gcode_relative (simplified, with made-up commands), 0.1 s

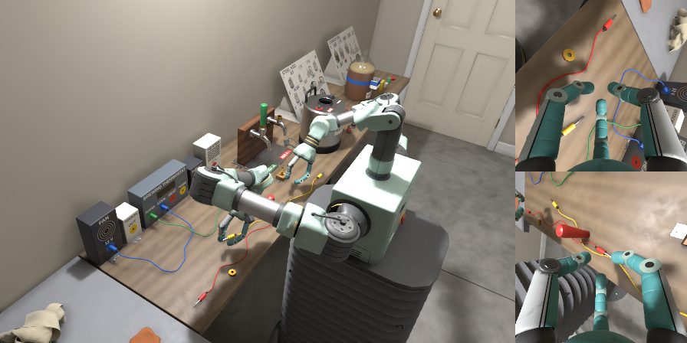R 397 -248 106, 15 62 -77, -19 -74 -64, 36, tips 0 -26 147, 23 13 147, -23 13 147. L 423 177 99, 15 62 -77, 17 75 64, 25, tips 0 20 146, 17 -10 147, -18 -10 147. Base. Camera -147 964 1105, 40 -70 -59, -85 -53 5

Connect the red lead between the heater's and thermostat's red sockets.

T1 G91 G1 X-1.7 Y8.9 Z-6.0 A0.0 B0.1 C-0.4 S36.0
T2 G91 G1 X-6.2 Y20.4 Z-4.0 A0.1 B0.1 C1.8 S24.3
